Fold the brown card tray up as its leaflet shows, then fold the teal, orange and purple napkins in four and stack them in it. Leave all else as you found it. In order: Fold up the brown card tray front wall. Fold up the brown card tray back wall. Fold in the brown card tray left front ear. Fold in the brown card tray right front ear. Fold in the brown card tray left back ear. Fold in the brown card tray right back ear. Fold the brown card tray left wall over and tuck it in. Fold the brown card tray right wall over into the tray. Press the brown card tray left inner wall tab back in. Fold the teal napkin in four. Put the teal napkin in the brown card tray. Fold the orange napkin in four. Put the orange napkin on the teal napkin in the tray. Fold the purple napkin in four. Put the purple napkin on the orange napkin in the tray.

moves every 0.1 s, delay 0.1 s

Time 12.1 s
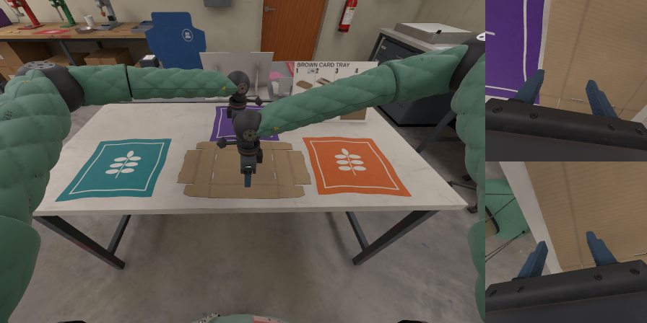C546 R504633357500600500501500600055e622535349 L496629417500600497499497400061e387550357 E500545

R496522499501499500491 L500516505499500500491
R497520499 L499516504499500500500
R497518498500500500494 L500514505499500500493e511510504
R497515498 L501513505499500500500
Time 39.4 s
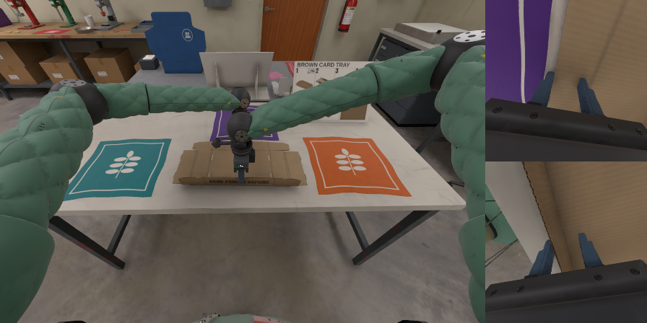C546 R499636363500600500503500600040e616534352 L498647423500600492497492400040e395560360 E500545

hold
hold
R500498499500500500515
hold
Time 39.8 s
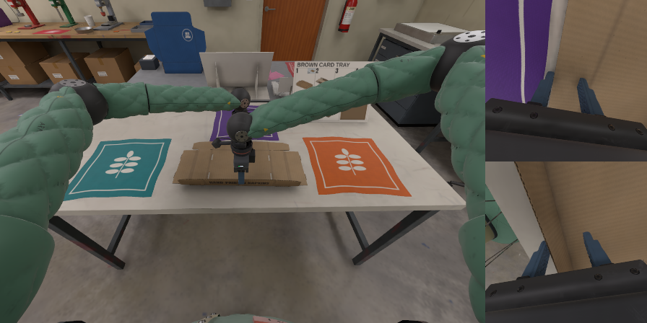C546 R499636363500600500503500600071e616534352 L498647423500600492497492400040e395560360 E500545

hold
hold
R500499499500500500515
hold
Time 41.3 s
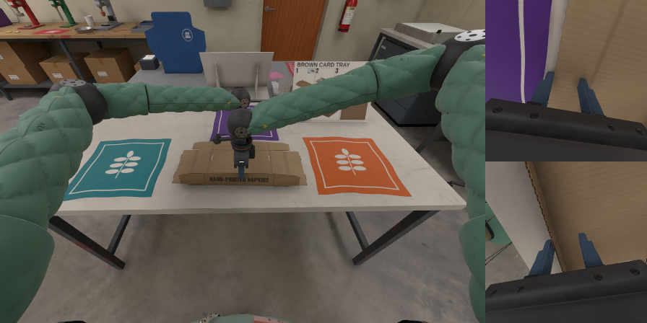C546 R499635368500600502503498600041e616534352 L498647423500600492497492400041e394560360 E500545

R500501513e496502502 L500498497
R500503512502500500500e494505503
R499504511e497506503
R499504509e497507503
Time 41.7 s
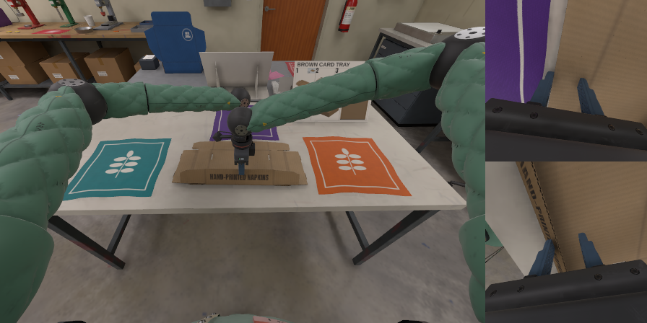C546 R499635372500600505503495600041e615533352 L498647422500600492497492400041e394559360 E500545

R500505508 L501499498
R500505507
R500505506
R500506505 L500499498
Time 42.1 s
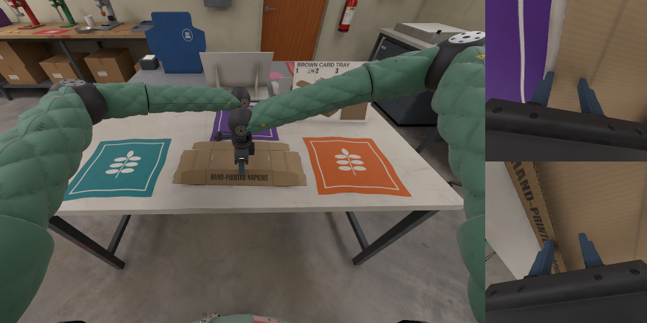C546 R499638376500600505503495600042e614535353 L498647423500600492497492400041e394559360 E500545

R499507505
R500507505
hold
R500507504
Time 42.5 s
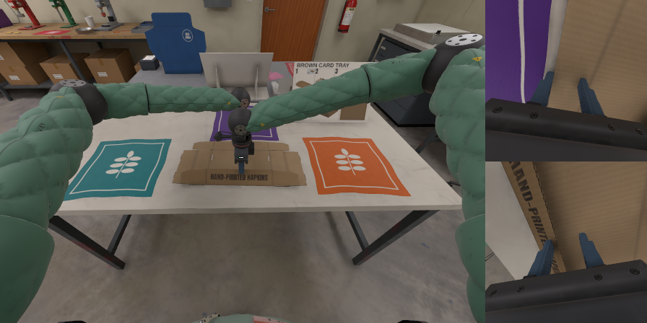C546 R499639377500600504503496600043e614536354 L498647423500600493497493400041e394560360 E500545

hold
hold
hold
hold
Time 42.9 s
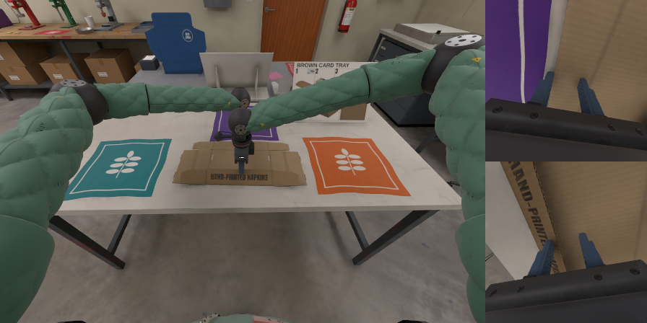C546 R499639377500600503503497600043e614536354 L498647423500600492497492400041e395560360 E500545

hold
hold
hold
hold
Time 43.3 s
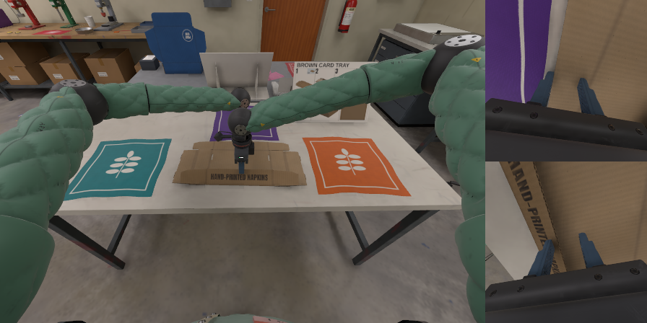C546 R499639377500600503503497600042e614536354 L498647423500600492497492400041e395560360 E500545

hold
hold
hold
hold
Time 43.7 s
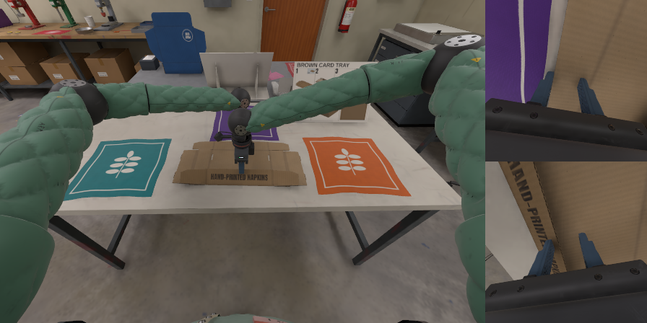C546 R499639378500600504503496600042e614536354 L498647423500600492497492400041e395560360 E500545

hold
hold
hold
hold
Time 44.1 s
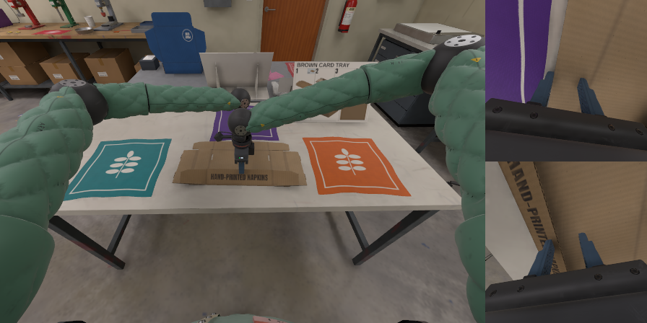C546 R499639378500600504503496600042e614536354 L498647423500600492497492400041e395560360 E500545

hold
hold
hold
hold
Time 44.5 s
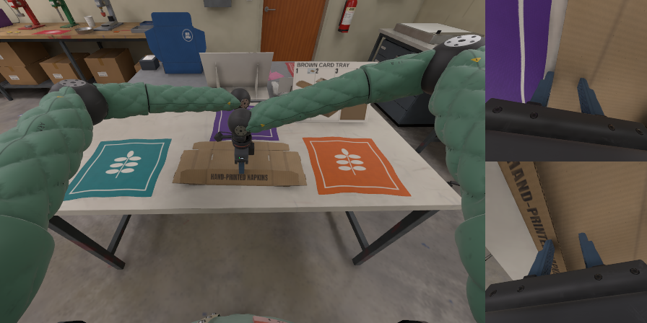C546 R499639378500600504503496600042e614536354 L498647423500600492497492400041e394560360 E500545

hold
hold
R499499499
R499496496
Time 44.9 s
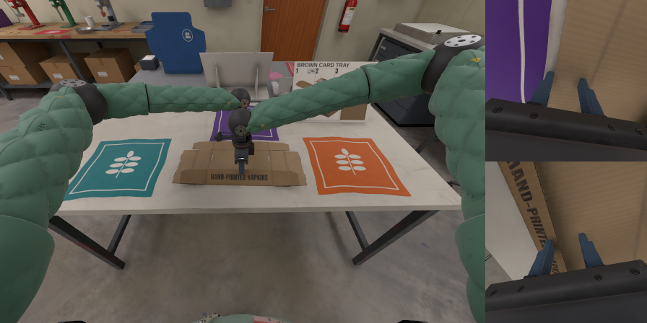C546 R499640378500600504503496600042e614536354 L498647423500600492497492400041e394560360 E500545

R500492492500500500500
R500490488499500500500 L500498498
R500491484499500500500 L500498499
R499492482499500500500
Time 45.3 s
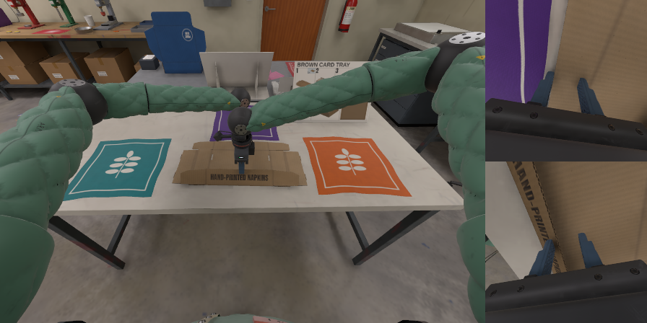C546 R499637374500600503503497600041e615535352 L498647422500600492497492400040e394559360 E500545

R499495481498500500500
R500499480498500500500
R500502480e499504501
R500503481e499503501
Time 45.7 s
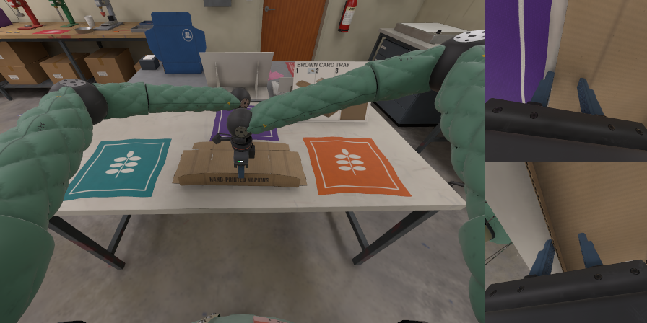C546 R499635367500600501503499600041e616534352 L498647423500600492497492400040e395560360 E500545

R500502488
hold
hold
hold
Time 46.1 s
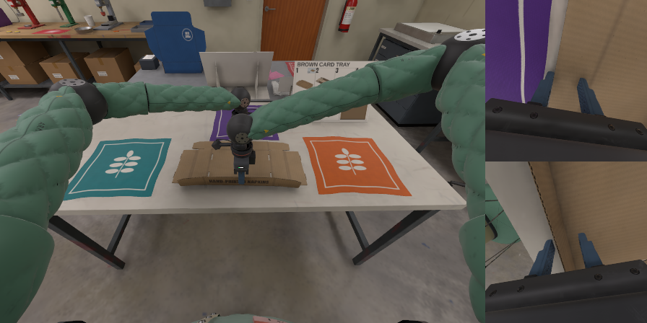C546 R499636361500600501503499600040e616533352 L498646423500600492497492400040e394559360 E500545

R499502498503500500494 L500496501496500500500
R499505496507500500487 L500492502492500500500
R500507495509500500500 L500493502491500500500
R500506496509500500487 L500496501491500500500
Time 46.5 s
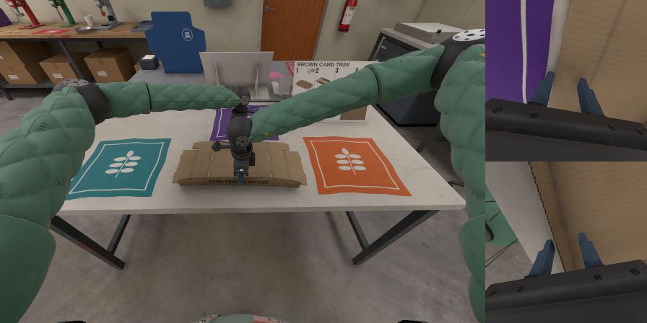C546 R499637361500600506503494600037e615533352 L498645423500599486497486401040e396560360 E500545

R499507498506500500500 L500497500491500500500
R499507499503500500497 L500496500491500500500
R500507500502500500500 L499497500491500500500
R500507500502500500497e496505503 L500497499491500500500
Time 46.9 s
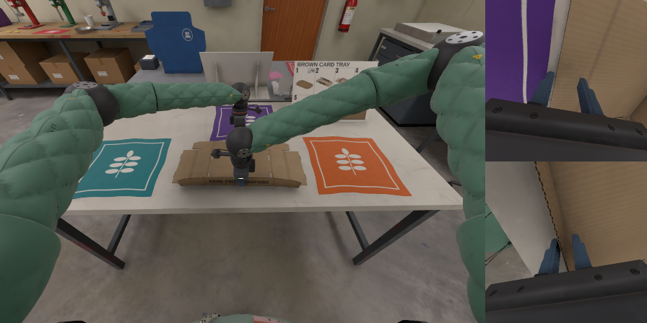C546 R499641360500599515503485599021e613535353 L498644424500596471497471404040e402563362 E500545

R500507500502500500500 L500497499491500500500
R500506500502500500500 L500497500492500500500
R500504499 L500498499495500500500
hold
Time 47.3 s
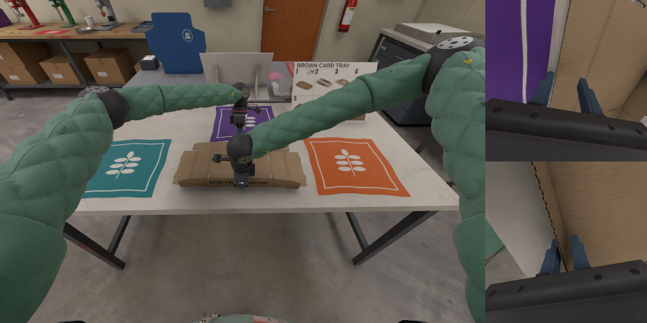C546 R499646361500598518503482598018e612537354 L498645424500591459497459409040e406565363 E500545

L499498499
hold
R499499499500500500482
hold
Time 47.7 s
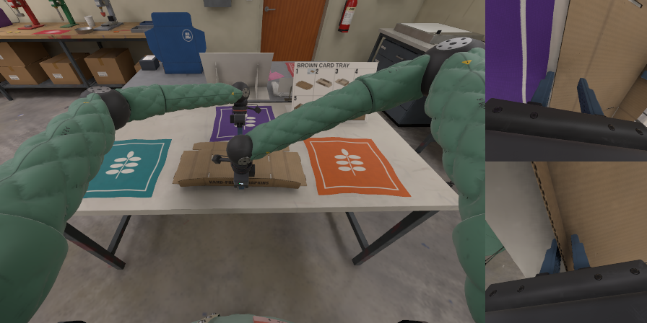C546 R499646361500598518503482598018e612537354 L498644424500591458497458409040e406565363 E500545

hold
hold
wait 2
R500498499503500500500
R500498499506500500500
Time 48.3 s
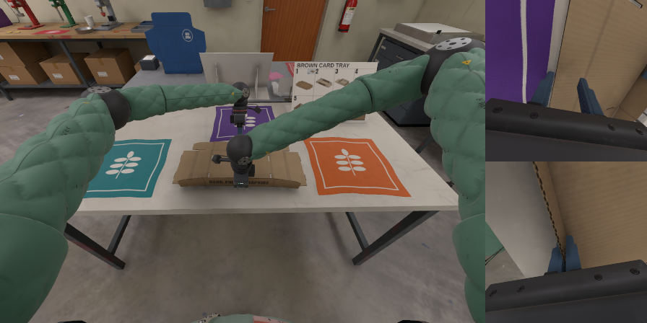C546 R499646361500598518503482598002e612537354 L498644424500591458497458409040e406565363 E500545

R500499498508500500500
R500500498509500500500
R499499498509500500500
R499499498509500500500e494503502
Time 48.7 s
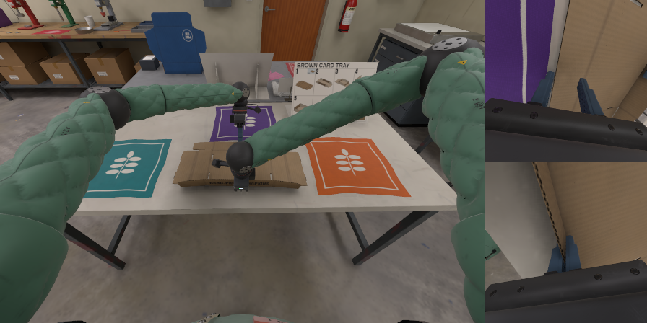C546 R499646361500595530503470595002e611537355 L498644424500591458497458409040e406565363 E500545

R500500498508500500500 Le509504502
R499499498507500500500
R499499499506500500500
R500499499505500500500
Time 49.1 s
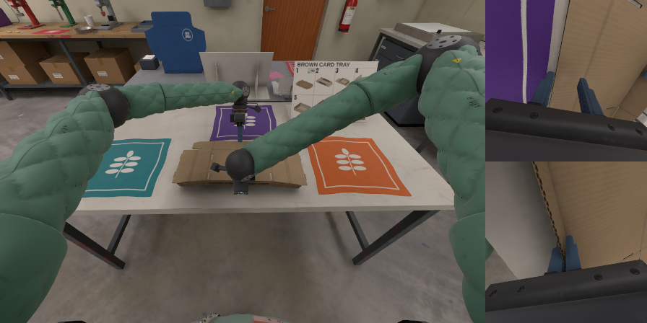C546 R499645360500591541503459591002e608537356 L498643424500591458497458409040e406564363 E500545

hold
hold
hold
R500499498503500500500
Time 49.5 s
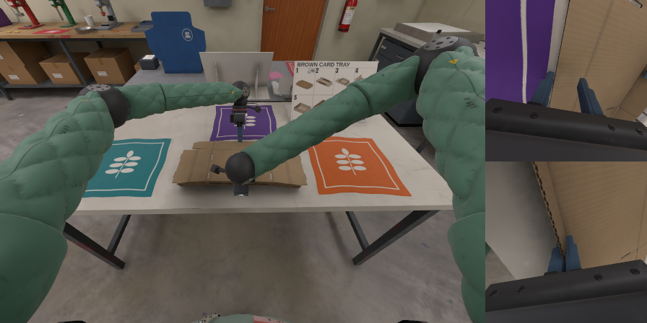C546 R499645360500590544503456590002e608537356 L498643424500591458497458409040e406564363 E500545

R500498498506500500500
R499498499507500501500
R499498499506500501500
R499497498505500500500
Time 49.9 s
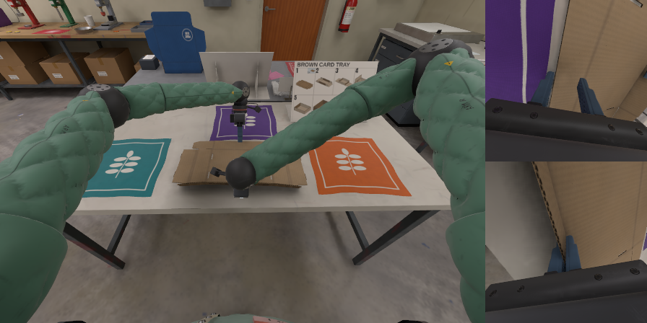C546 R499645360500586551503449586002e607538356 L498643424500591458497458409040e406564363 E500545

R500497498504500500500e496502501
R500498499e498501500
R500499499501500500500e499502500
R500499499
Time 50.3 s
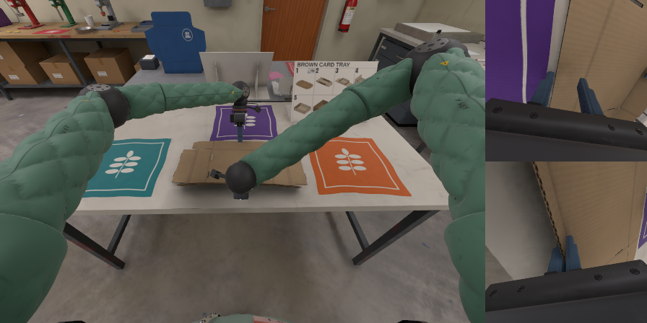C546 R499644360500584554503446584002e605538357 L498643424500591458497458409040e406564363 E500545

hold
hold
R500497499501500501500
R500496499
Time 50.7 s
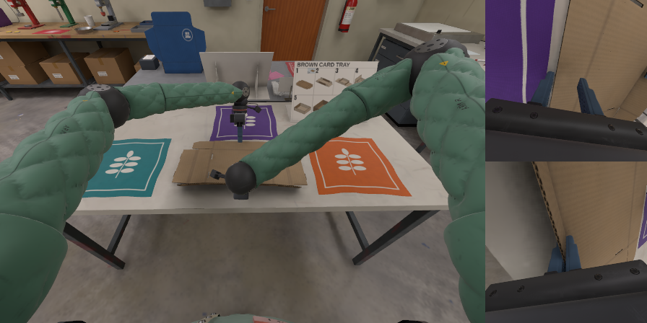C546 R499644360500584554503446584002e605538357 L498643424500591458497458409040e406564363 E500545

R500495499500500502500
R500494499500500502500
R500494499500500502500
R499495499500500502500
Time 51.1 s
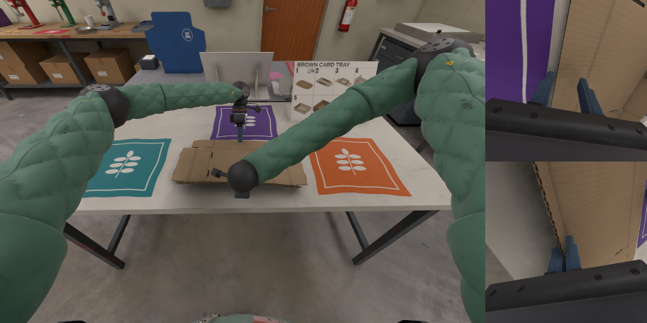C546 R499643360498584555504446584002e607538356 L498643424500591458497458409040e406564363 E500545

R499495499500500502500
R500495499500500502500
hold
R500498499501500501500
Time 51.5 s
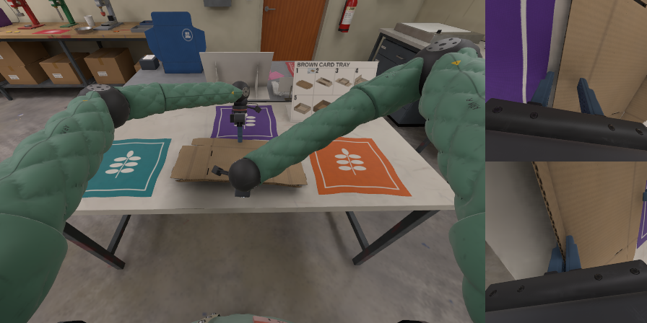C546 R499641360496584554506446584002e610538355 L498643424500591458497458409040e406564363 E500545

hold
hold
L500498494
L500498489
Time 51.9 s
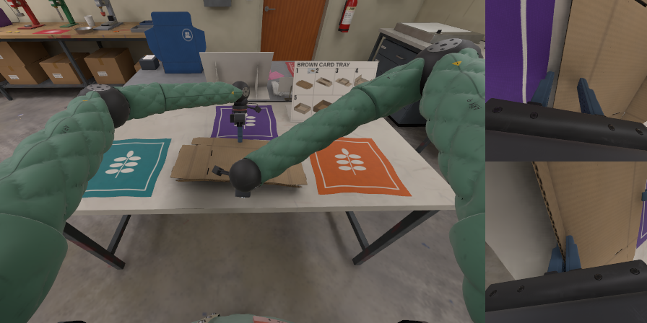C546 R499641360495583555506445584002e610538355 L498643423500591458497458409040e406564363 E500545

L500499491505500500500
R499499499499500500500 L500500494509500500500
R499500501496500500500 L500501494512500500500
R499501502493500499500 L500502495513500500500
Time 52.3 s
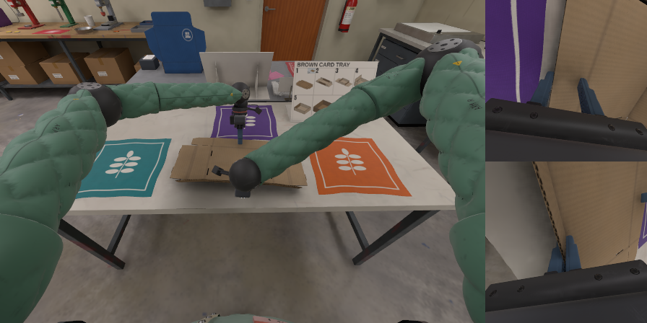C546 R499641359495585552506448585002e610538355 L498644422500595467497467405041e402562362 E500545

R500502503492500498500e502497499 L500501495512500500500
R500502503491500498500 L499501495511500500500
R500502504491500499500 L500501494509500501500
R500501504491500499500 L500501494508500501500
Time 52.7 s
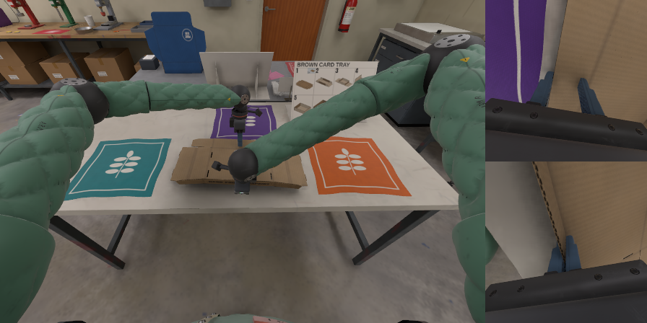C546 R499643359497592539504461592002e611536355 L498644421500599486497486401042e396559360 E500545

R500501505491500498500e500499500 L500500494505500500500
R500501505492500498500e497498501 L500499494502500500500
R500501505492500498500 L501497493
R500500505493500499500 L501496492
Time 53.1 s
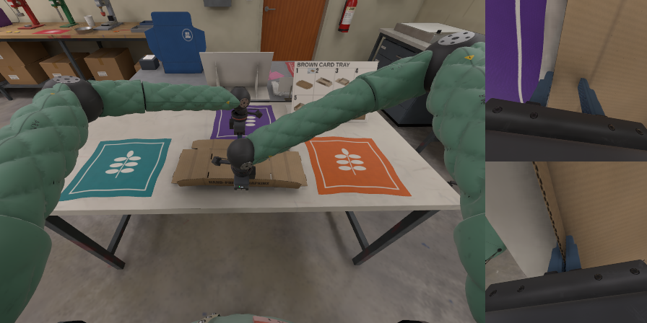C546 R499645359499597523503477597002e612535354 L498645421500600494498494400042e393558359 E500545

R500500505493500499500 L501496492
R501499506493500499500 L501494491497500500500
R501498506494500500500 L501493491495500500500
R500498506495501500500 L501494491493501500507
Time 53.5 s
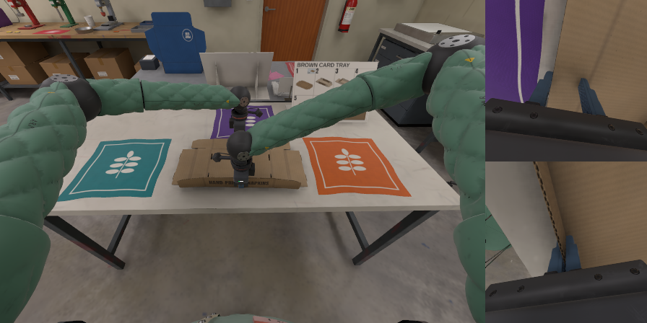C546 R499645359499600508503492600002e612536354 L498643420500600494498494400044e392556359 E500545

R500498507498501500500 L501494490493501500500
L501493490493500500500
L501493489493500500500
L501494489492500500500
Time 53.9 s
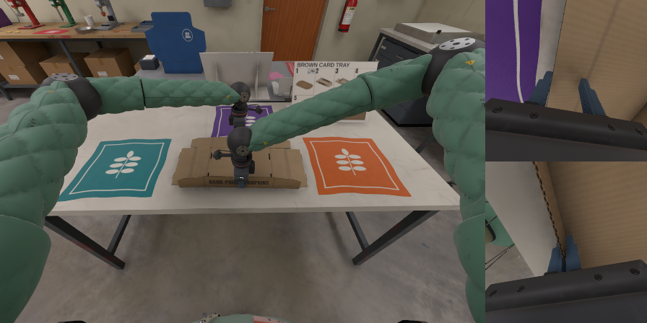C546 R499645359499600501503499600002e613537354 L498639419500599487498487401045e393556359 E500545

L501495488493500500500
L501496488494501500500
L501498488
hold
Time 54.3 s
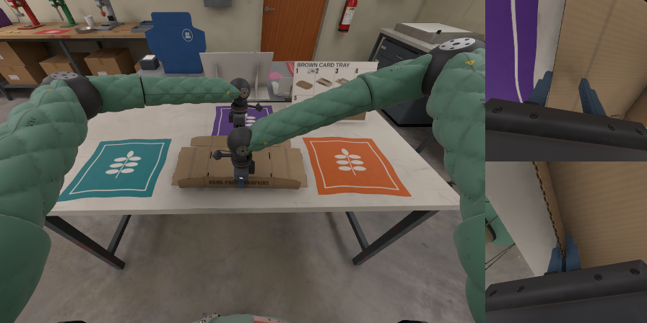C546 R499645359499600501503499600003e613537354 L497636418500599483497483402045e393555359 E500545

hold
L502503490496500500500
L502504490497500500500
L502507491500500500500
R500498508 L501510492504501500500
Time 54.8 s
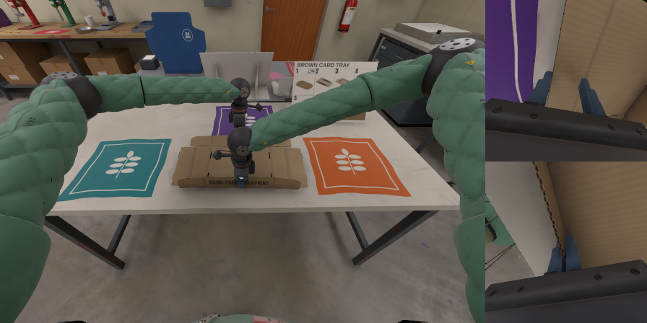C546 R499645359499600500503500600003e613537354 L497636418500599484498484401045e393555359 E500545

L501511492506501500500
L501512492507500500500
L501512493507500500500
L501511493507500500500
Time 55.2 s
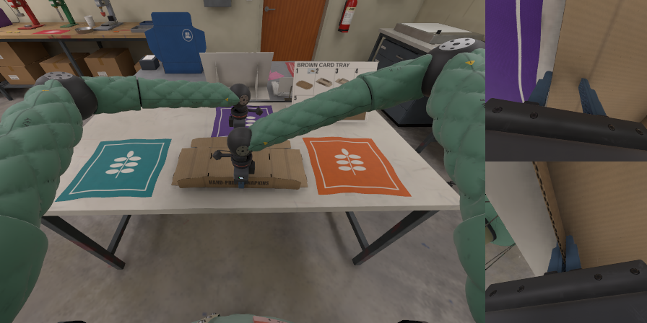C546 R499645359499600501503499600003e613538354 L498640419500600498498498400045e391555359 E500545

L501510493507500501500
L501508493506500501500e503503501
L501505492503501500500e502501501
Re496499501 L501503492501501500500e504504501
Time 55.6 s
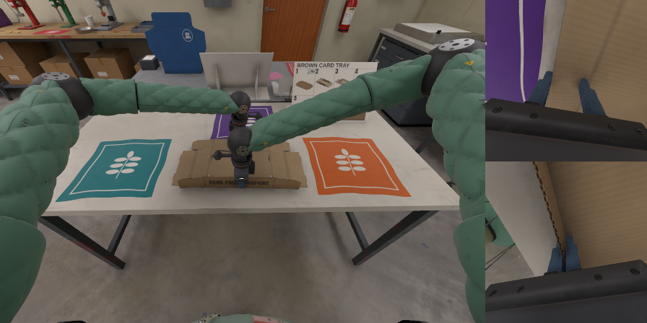C546 R499646359499600501503499600002e613538354 L498644419500599511498511401045e389555358 E500545

hold
hold
hold
hold
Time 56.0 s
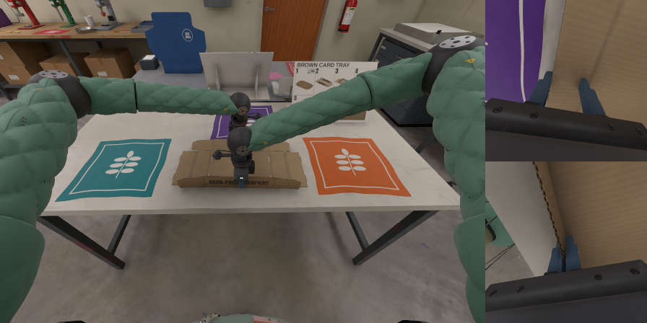C546 R499645359499600501503499600002e613536354 L498644419501599512497512401045e388554358 E500545

L501500492501500500500
L501499491504500500500
L501498491505500500500
L501498491504500501500
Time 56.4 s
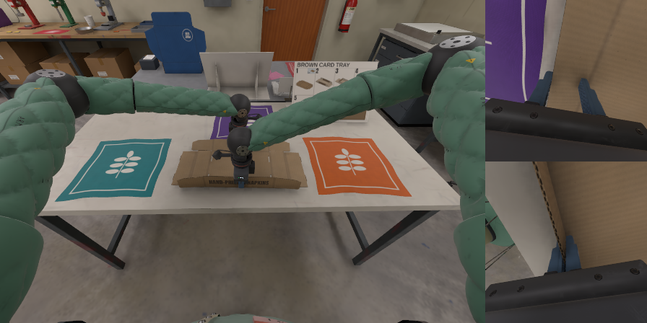C546 R499645359499600501503499600002e613536354 L498643419501598520497520402044e387553357 E500545

L501499492505500501500
R500498507503500500500 L501499492505500500500
L501499492504500500500
L501500492504500500500
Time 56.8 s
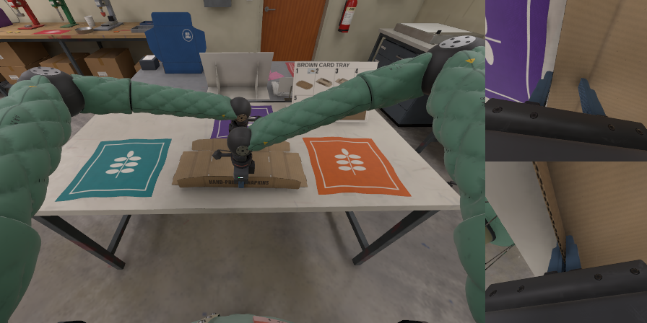C546 R499645360499600501503499600002e613537354 L498642419500596529498529404044e385551357 E500545

L501501492502501500500
hold
R501498506
hold
L501502493
L501500492494500500500
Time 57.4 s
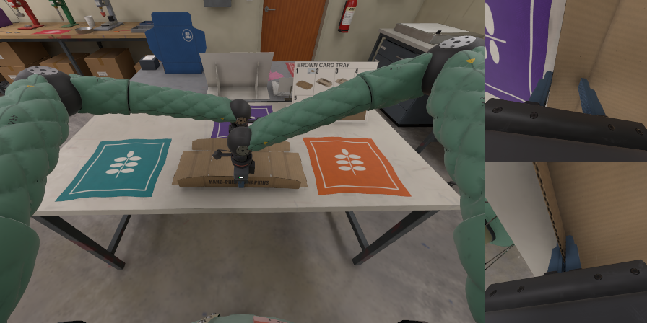C546 R499645360499600501503499600002e613537354 L498642419501594533497533406044e385551357 E500545

L501497491490500501500
L501496491488500500500
L501495491487500500500
L501495491486500500500
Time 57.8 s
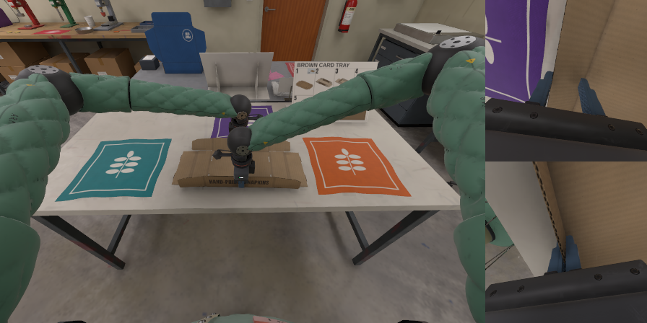C546 R499645360499600501503499600002e613537354 L498640418500597523497523403043e386551357 E500545

L501495491485500500500
L501494491484500500500
L501494491484500500500
L500494490485500500500
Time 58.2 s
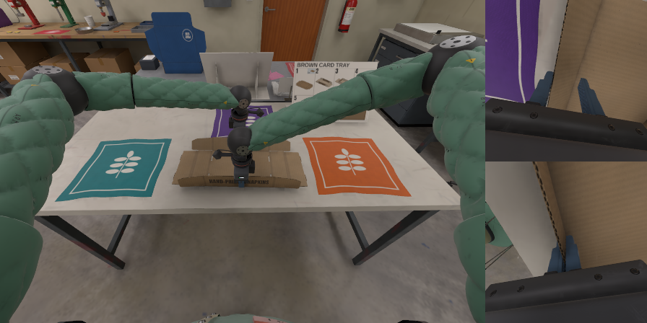C546 R499645360499600502503498600002e613536354 L498637416500600504497504400043e388551358 E500545

L501494488487500500500
L501495488490500500500e508506504
L500496488493501500500e506505503
L500497487495500500500e504505502
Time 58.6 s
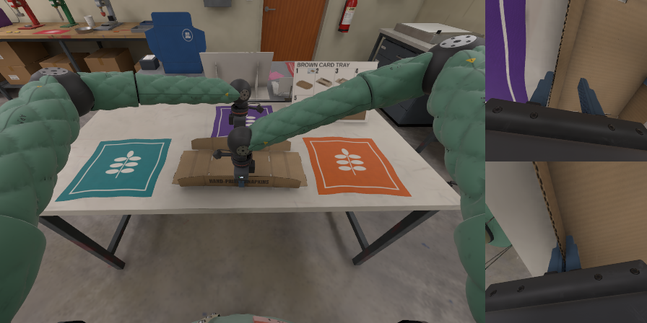C546 R499645360499600503503497600002e613536354 L498635413500599486498486401042e390552358 E500545

L500498487496500500500
R500498501503500500500 L500497488497500500500
R500498501505500500500 L500497490497500500500
R500498501506500500500 L501498489
